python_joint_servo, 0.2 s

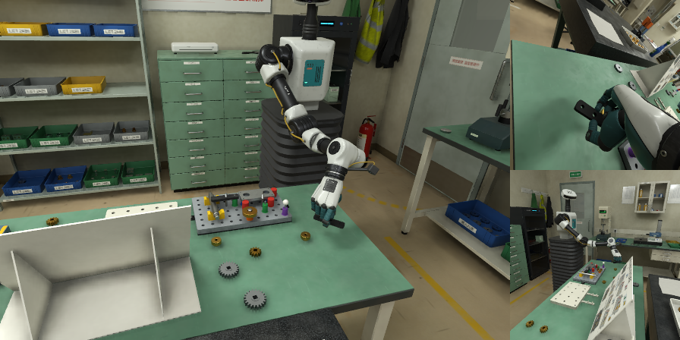R joints 42 -14 55 -41 -73 56, 640 -170 51, 1 1 -100, 71 -70 0, 8, tips 18 30 107, 18 62 108, 6 44 66, -10 41 59, -21 40 53. Torso joints 352. Base. Camera 1343 -609 624, -86 25 -45, 26 96 3
arm.servo_j([0.727, -0.244, 0.969, -0.709, -1.279, 0.975])
arm.gripper.move(0.008)
arm.move_thumb(0.018, 0.030, 0.107)
arm.move_index(0.018, 0.062, 0.108)
arm.move_middle(0.006, 0.044, 0.066)
arm.move_ring(-0.010, 0.041, 0.059)
arm.move_little(-0.021, 0.040, 0.053)
torso.move(0.352)
base.move(0.000, 0.000, 0.000)

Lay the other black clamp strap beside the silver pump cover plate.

arm.servo_j([0.652, -0.226, 1.176, -0.739, -1.457, 1.002])
arm.gripper.move(0.000)
arm.move_thumb(0.018, 0.036, 0.103)
arm.move_index(0.020, 0.053, 0.103)
arm.move_middle(0.006, 0.044, 0.064)
arm.move_ring(-0.010, 0.041, 0.057)
arm.move_little(-0.021, 0.041, 0.052)
